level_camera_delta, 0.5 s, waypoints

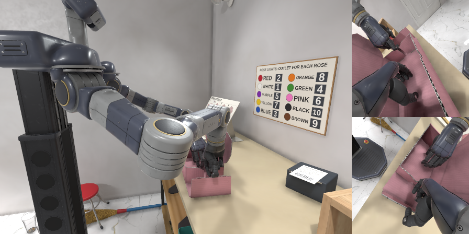R 123 354 581, 5 90 -44, -6 44 90, 27, tips 15 19 106, 16 77 108, 6 44 75, -10 41 66, -21 39 60. L 92 396 790, 9 100 1, -24 1 97, 45, tips 15 -18 124, 21 -78 126, 4 -78 125, -13 -78 121, -27 -80 109. Base. Camera 414, 0 21 98, 100 2 0

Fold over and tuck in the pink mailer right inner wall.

R502488486533500504501t501499501i500501500m500500500l499500500 L500515501502500501505t505500501i500489500m500500500l500500500
